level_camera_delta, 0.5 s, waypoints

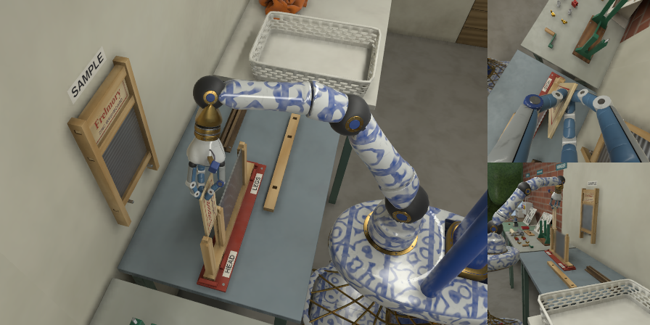R -108 874 564, -11 88 -47, -96 2 27, 2, tips 0 -10 147, 6 6 146, -6 5 146. Base. Camera 1291, -1 80 60, 100 1 0

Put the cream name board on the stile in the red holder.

R500512500500500500506t500524485i492483491m508483491 B500500500
